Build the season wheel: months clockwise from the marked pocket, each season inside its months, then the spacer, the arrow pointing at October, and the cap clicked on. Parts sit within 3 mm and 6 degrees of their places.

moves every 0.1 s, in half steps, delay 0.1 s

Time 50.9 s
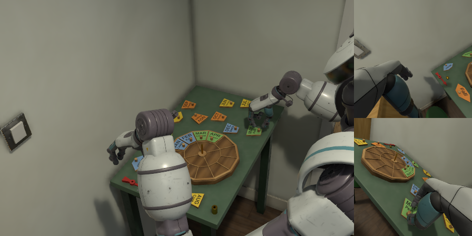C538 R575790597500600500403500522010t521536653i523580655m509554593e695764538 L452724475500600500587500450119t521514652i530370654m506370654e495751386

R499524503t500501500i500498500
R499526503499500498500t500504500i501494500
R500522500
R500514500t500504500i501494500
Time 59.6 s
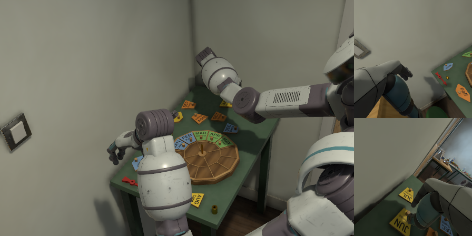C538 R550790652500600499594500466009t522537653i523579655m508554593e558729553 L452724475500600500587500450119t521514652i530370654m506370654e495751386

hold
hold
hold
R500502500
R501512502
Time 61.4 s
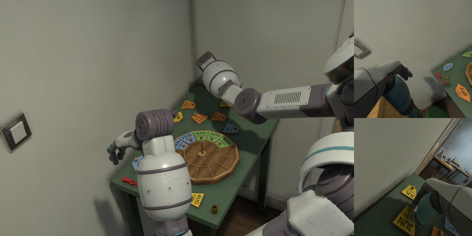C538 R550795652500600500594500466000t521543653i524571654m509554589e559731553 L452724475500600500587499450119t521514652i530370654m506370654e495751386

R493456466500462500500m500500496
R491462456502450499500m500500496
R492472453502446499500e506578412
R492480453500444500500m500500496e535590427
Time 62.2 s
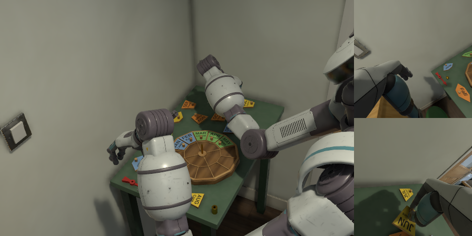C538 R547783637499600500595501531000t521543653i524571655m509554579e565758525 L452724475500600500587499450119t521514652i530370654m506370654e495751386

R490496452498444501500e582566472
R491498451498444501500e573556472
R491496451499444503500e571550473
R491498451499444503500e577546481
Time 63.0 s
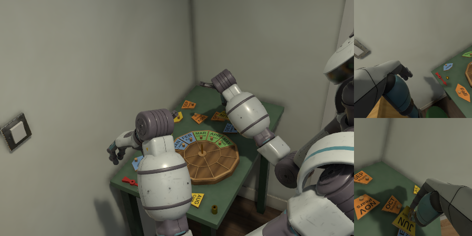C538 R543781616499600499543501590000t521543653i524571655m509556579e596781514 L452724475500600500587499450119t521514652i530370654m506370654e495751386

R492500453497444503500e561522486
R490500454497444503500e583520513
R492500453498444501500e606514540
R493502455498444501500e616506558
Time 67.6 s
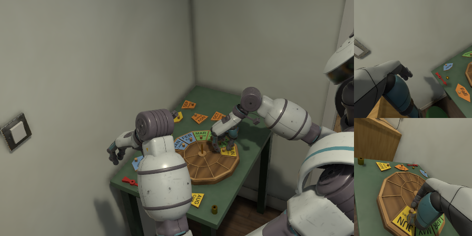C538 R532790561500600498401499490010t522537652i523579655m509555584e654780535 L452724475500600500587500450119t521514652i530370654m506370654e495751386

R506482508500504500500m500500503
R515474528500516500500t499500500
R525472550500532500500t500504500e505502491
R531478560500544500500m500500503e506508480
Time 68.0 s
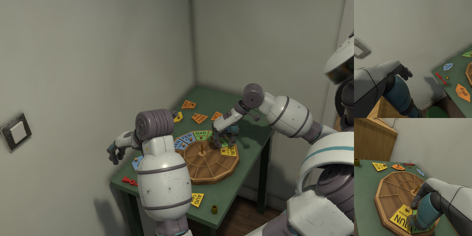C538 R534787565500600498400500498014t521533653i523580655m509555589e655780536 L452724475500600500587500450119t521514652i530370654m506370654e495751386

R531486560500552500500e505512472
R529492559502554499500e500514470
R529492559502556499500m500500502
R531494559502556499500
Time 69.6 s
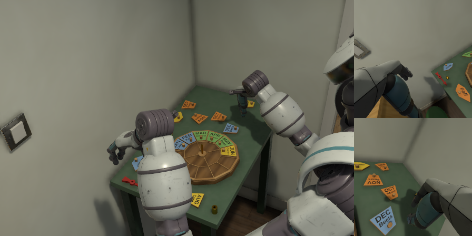C538 R559782616499600499499501600011t521536653i523580655m509555593e634786522 L452724475500600500587500450119t521514652i530370654m506370654e495751386

R529502559501556497500
R527504560501556497500
R527504560501556497500
R529506559501554497500
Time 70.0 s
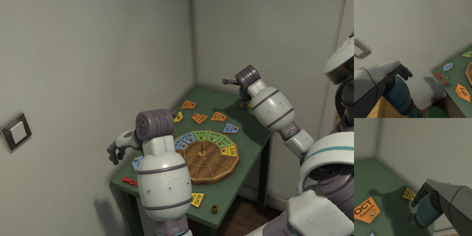C538 R566783629499600499539501592011t521536653i523580655m509555593e622784526 L452724475500600500587500450119t521514652i530370654m506370654e495751386

R527506560501554497500
R529510559501556497500e453470541
R528514562501554497500e457466546
R527520556501542497500
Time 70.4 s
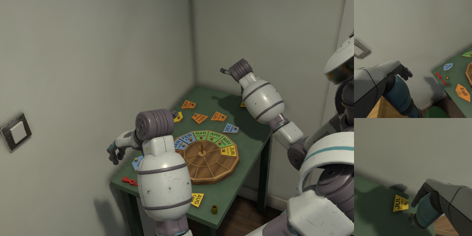C538 R572785641499600500572501569011t521536653i523580655m509555593e611779533 L452724475500600500587500450119t521514652i530370654m506370654e495751386

R520524544500528500500
R512524527500514500500
R506516513
hold
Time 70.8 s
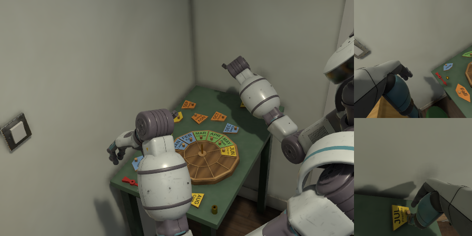C538 R576790649500600499583501555011t521536653i523580655m509555593e606774539 L452724475500600500587500450119t521514652i530370654m506370654e495751386

R500504500502500499500
hold
hold
hold
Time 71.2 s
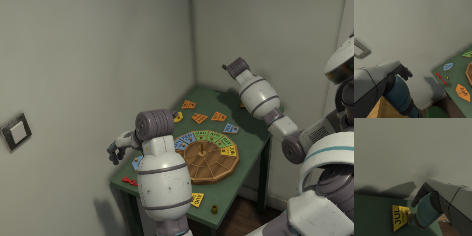C538 R576791650500600500583500555011t521536653i523580655m509555593e606774539 L452724475500600500587500450119t521514652i530370654m506370654e495751386

R500510500
R501522502t500502500i500497500
R501526502t500506500i501494500
R498522501i501494500
R498514501502500499500t500505500i501494500
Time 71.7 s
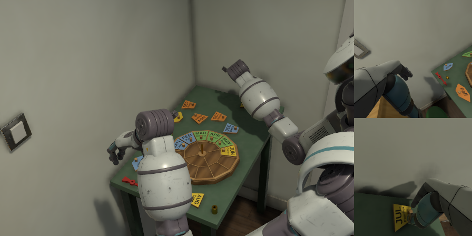C538 R576794650500600500583500555009t522537653i523578655m509555593e606775538 L452724475500600500587500450119t521514652i530370654m506370654e495751386

R500508500t500505500i501494500
Rt500502499i500497499
Rt501508497i501493497m500500497
Rt501513495i502488495m500499496
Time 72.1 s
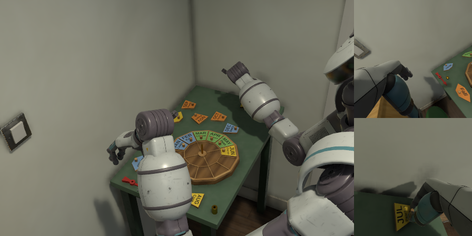C538 R576796650501600501583499555001t521542654i524572656m509555593e607775538 L452724475500600500587500450119t521514652i530370654m506370654e495751386

Rt501514495i502486495m500499496
R500500500t501514496m500500496
R499486498m500500496
R498470495498494501500m500500496
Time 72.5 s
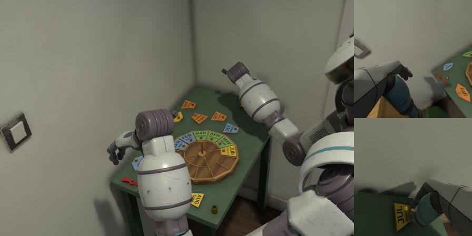C538 R576796650501600501583499555000t521543653i524571655m509554588e607775538 L452724475500600500587500450119t521514652i530370654m506370654e495751386

R488452479500478500500
R482444460500462500500t502513496m500500496
R478450446501452502500e545526473
R476462441501448502500m500500496e552528470
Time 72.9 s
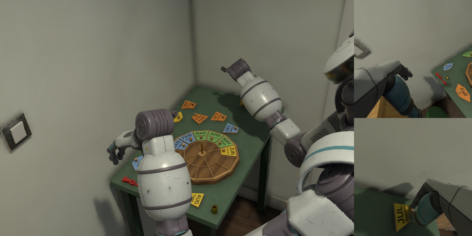C538 R574789647500600501577499564000t521543653i524571655m509554584e609777536 L452724475500600500587499450119t521514652i530370654m506370654e495751386

R474476437501444502500
R471480436499442503500m500501498
R471486434499444503500
R470488432499444503500
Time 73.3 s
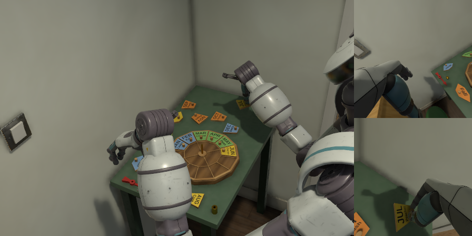C538 R568781633499600501542499591000t521543653i524571655m509554580e620783529 L452724475500600500587499450119t521514652i530370654m506370654e495751386

R470492432499444503500
R470494432499442503500e555512480
R469496435497442503500e554508484
R471498434497444503500e552506488
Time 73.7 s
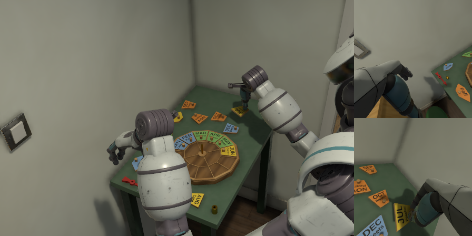C538 R561779618498600501502499600000t521543653i524571655m509555579e631786523 L452724475500600500587499450119t521514652i530370654m506370654e495751386

R471498434497444503500
R470502432497442503500
R468500433497442503500
R468500433497444503500
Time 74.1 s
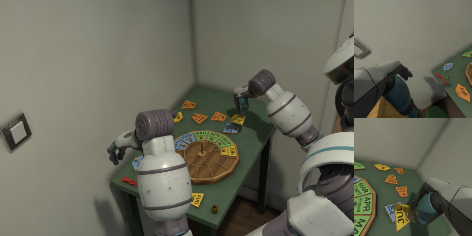C538 R555778604497600499461500592000t521543653i524571655m509555579e641787521 L452724475500600500587499450119t521514652i530370654m506370654e495751386

R469500435496444502500
R469500435496444502500
R469502435496442502500
R468502433496442502500
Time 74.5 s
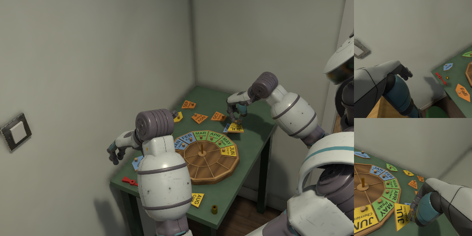C538 R549778591498600497431501573000t521543653i524571655m509555579e648786523 L452724475500600500587500450119t521514652i530370654m506370654e495751386

R468500433496444502500
R468500433496444502500
R467500436496442502500
R467500436496442500500e489488529
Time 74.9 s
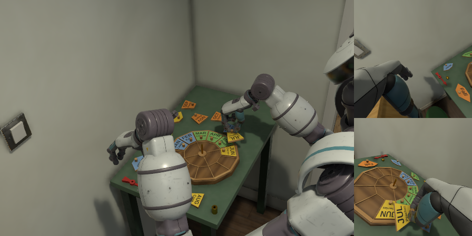C538 R541778575499600495406501534000t521543653i524571655m509555579e652783529 L452724475500600500587500450119t521514652i530370654m506370654e495751386

R468502433496444500500e479490527
R466504434496444500500e477490528
R466512434496444500500e474490529
R467516436496446500500e469490525
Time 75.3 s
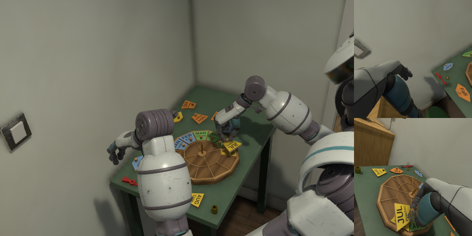C538 R535779561502600494400502493000t521543653i524571655m509555579e649781535 L452724475500600499587499450119t521514652i530370654m506370654e495751386

R474528448497458499500e476496511
R481532462497474499500
R490530478497488499500
R496520491498496501500
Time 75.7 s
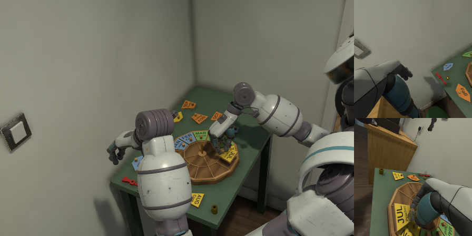C538 R529784550505600494407502463000t521543653i524571655m509555579e644780538 L452724475500600500587500450119t521514652i530370654m506370654e495751386

R500510500
hold
hold
hold
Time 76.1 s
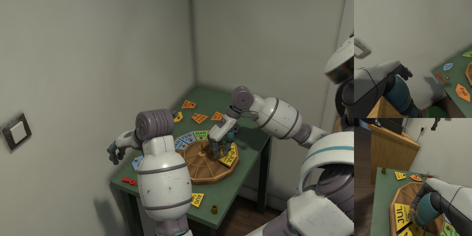C538 R529787548505600493408502462000t521543653i524571655m509555579e644780537 L452724475500600500587500450119t521514652i530370654m506370654e495751386

hold
R499506503499498498500
R499512503500498496500
R501514502500498496500
R500512500
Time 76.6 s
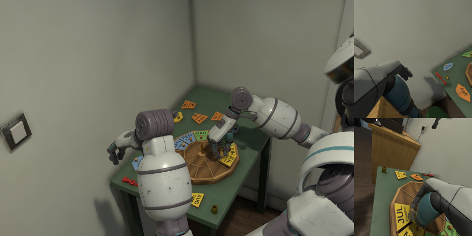C538 R529788549507600493408503461000t521543653i524571655m509555579e644780537 L452724475500600500587500450119t521514652i530370654m506370654e495751386

R498508501
R495502502501500502500
R495500504502500505500
R499502503503500507500t502510497i502490497m500501499
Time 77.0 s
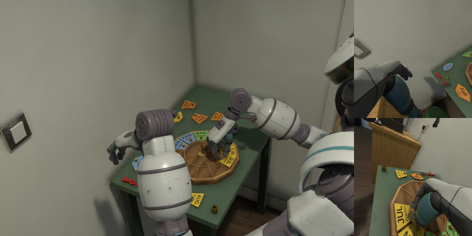C538 R528789549506600493408503460000t521543653i524571655m509555579e644780537 L452724475500600500587500450119t521514652i530370654m506370654e495751386

R504504498506500508500t500503499i500497499m500500499
R504504498506500508500t499500500i500501500m500499500
Rt500499500m500499501
R500502500501500502500i500501500
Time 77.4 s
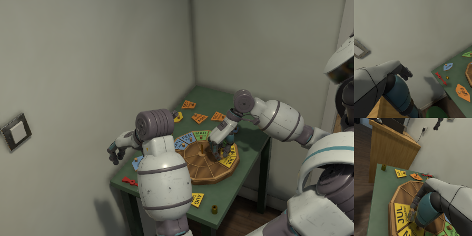C538 R529790549501600497408500460002t521542653i524573655m509555579e647781536 L452724475500600500587500450119t521514652i530370654m506370654e495751386

Rt500499500i500501500
Rt500497500i500503500
Rt500495500i499507500m500500502
Rt500494500i499507500m500499506
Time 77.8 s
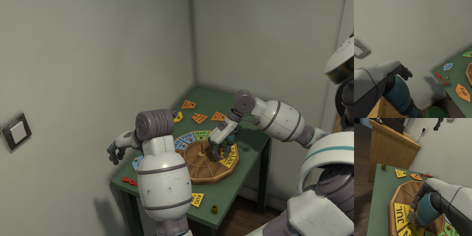C538 R528790549501600497408499460005t521540653i524575655m509555580e648781535 L452724475500600500587500450119t521514652i530370654m506370654e495751386

R500500500t500495500m500500504
R499490498t500496500i500501500m500500508
R498476496
R488464483t500501500i500499500m499500506
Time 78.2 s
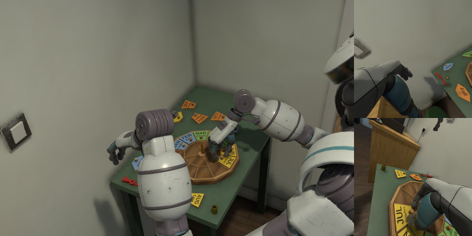C538 R528789549501600497408499460013t521534653i523580655m509554588e647781536 L452724475500600500587500450119t521514652i530370654m506370654e495751386

R474462466500502500500t500503500e463504495
R455470443m500500502e448512482
R439486427503502501500e439514472
R429496415503504501500m500500501e436514465
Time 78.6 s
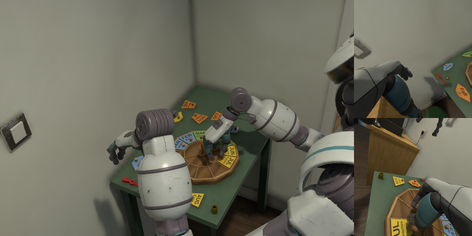C538 R522782540500600497408499461010t521536653i523580655m509554592e640781535 L452724475500600500587500450119t521514652i530370654m506370654e495751386

R429498414503504501500e435514461
R430500413e435512457
R430504413501504502500
R429508415501504502500e443504466
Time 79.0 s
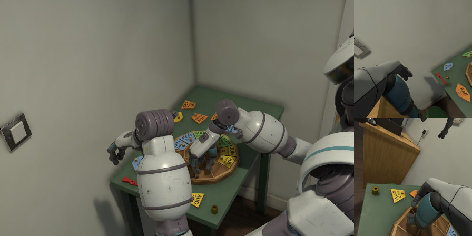C538 R508783524501600499407500463010t521536653i523580655m508554593e626784527 L452724475500600499587499450119t521514652i530370654m506370654e495751386

R434518416503504501500e456496494
R448528433e471496498
R465534456e490496502
R481532478e504498505
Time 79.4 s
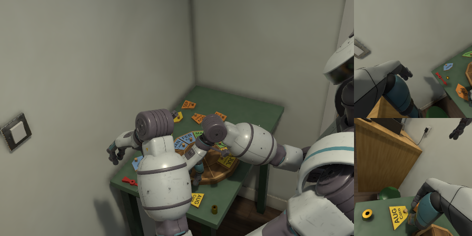C538 R494787507501600501406501466010t521536653i523580655m508554593e616784523 L452724475500600500587500450119t521514652i530370654m506370654e495751386

R495522494
R502514499
hold
hold
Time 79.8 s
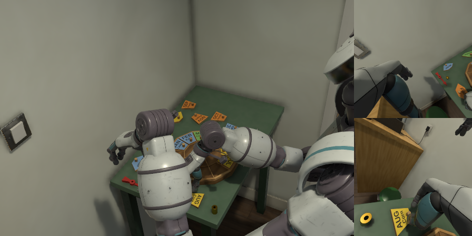C538 R492791505500600500406500466010t521536653i523580655m508554593e616784524 L452724475500600500587499450119t521514652i530370654m506370654e495751386

hold
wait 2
R501512502
R501522502i500499500
R501526502t500504500i500495500
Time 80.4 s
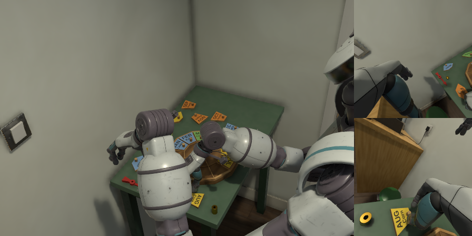C538 R492793505500600500406500466010t521536653i523580655m508554593e617784523 L452724475500600500587500450119t521514652i530370654m506370654e495751386

R501522502
R500516500t500504500i501495500
R500508500t500504500i501495500
R500502500i501495500
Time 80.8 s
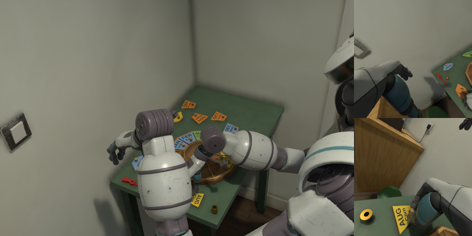C538 R492797505500600500406500466003t522541653i524574655m508554593e619784523 L452724475500600500587500450119t521514652i530370654m506370654e495751386

Rt500499500i501495500
Rt500504499i500495498
Rt501510497i501491496m500500497
R500500500t502515495i502488495m500499496
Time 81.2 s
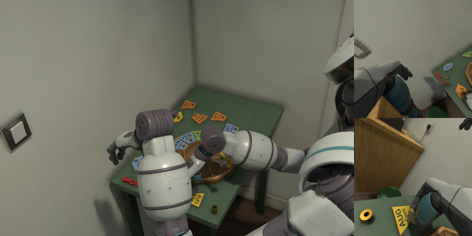C538 R492797505500600500406500466001t521541653i524571655m508554592e619784523 L452724475500600500587500450119t521514652i530370654m506370654e495751386

R501488502t501514496m500500496
R504474505499504498500m500500496
R516458521499512498500m500500496
R531450539497524499500m500500496
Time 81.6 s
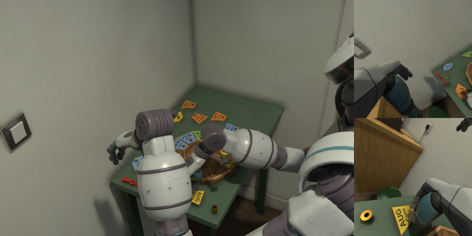C538 R493793506501600500405500468000t521543653i525571654m508554587e618784523 L452724475500600500587500450119t521514652i530370654m506370654e495751386

R549458561497538497500
R559476574496546495500t502512496m500500496
R565488582497550497500e556514484
R566496584495552498500m500500497e559514476
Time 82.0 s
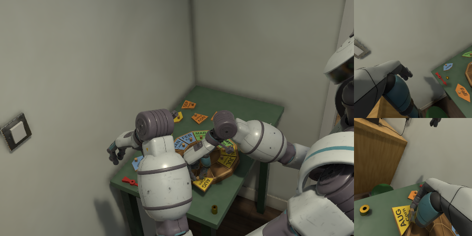C538 R504786519502600497400502495000t521543653i525571654m509554582e625785524 L452724475500600500587500450119t521514652i530370654m506370654e495751386

R565502581495550498500m500501498
R560502576497544497500
R549506561499530498500m500502498
R532506543501516497500
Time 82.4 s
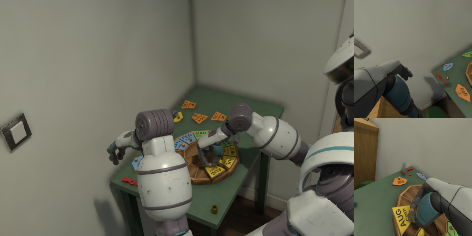C538 R517785535500600492404503529000t521543652i525571654m509555580e637787520 L452724475500600500587500450119t521514652i530370654m506370654e495751386

R517506523
R508506512
R504506505
hold
